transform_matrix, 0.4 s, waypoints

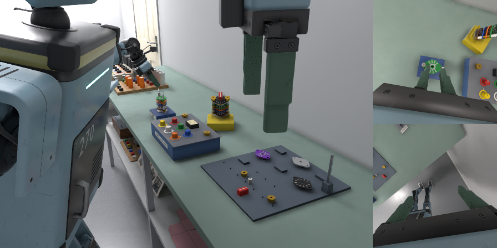R 397 -312 441, 0 0 -100, 0 -100 0, 110. L 146 788 179, 47 18 -86, 37 -93 1, 25. Base. Camera 325 -639 547, -3 93 -37, 100 2 -4
right matrix: 1.000 0.000 0.000 0.397 0.000 -1.000 0.000 -0.312 0.000 0.000 -1.000 0.441; gripper: 0.110
left matrix: 0.801 0.370 0.471 0.146 0.322 -0.929 0.182 0.788 0.505 0.006 -0.863 0.179; gripper: 0.025
base: 0.000 0.000 0.000

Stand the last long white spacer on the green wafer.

left matrix: 0.844 0.218 0.490 0.234 0.193 -0.976 0.103 0.675 0.501 0.007 -0.866 0.171
